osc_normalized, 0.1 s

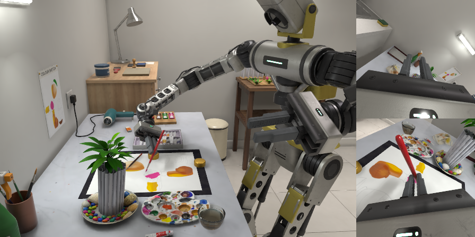R 501 -185 83, 11 86 -50, 87 16 46, 8. L 497 396 386, 96 -28 -10, -20 -86 47, 22. Base. Camera 812 762 572, -38 -86 -34, -91 40 0

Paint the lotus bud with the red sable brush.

[0.001, 0.000, 0.053, 0.000, 0.000, 0.000, 1.00, 0.000, 0.000, 0.000, 0.000, 0.000, 0.000, 0.60, 0.000, 0.000, 0.000]
